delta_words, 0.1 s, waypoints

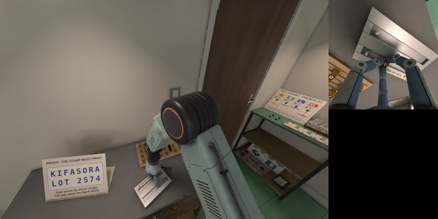R -60 689 351, -1 100 -3, -74 -3 -67, 12, tips 0 -7 145, 15 8 146, -16 8 146. Base. Camera 726, 0 52 85, 100 0 0

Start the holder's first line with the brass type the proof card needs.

R left 6 near 6 close 11t500507496i487494494m512495494 B500500500
